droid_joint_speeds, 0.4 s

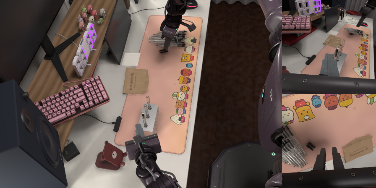R joints 107 71 -106 98 -75 6 -52, 516 -369 875, 22 11 -97, 16 98 15, 15. L joints 97 68 -115 114 -5 17 -102, 536 92 935, 41 -85 -34, -90 -43 0, 0. Torso joints 620. Base. Camera 309 517 1837, 23 -52 -82, -97 -22 -13

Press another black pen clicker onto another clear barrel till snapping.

[-0.06, -0.48, -0.55, -0.85, 0.00, 0.25, -1.50, 0.87, 0.01, 0.01, 0.00, 0.01, -0.01, 0.00, 0.00, 1.00, -0.002, 0.000, 0.000, 0.000]
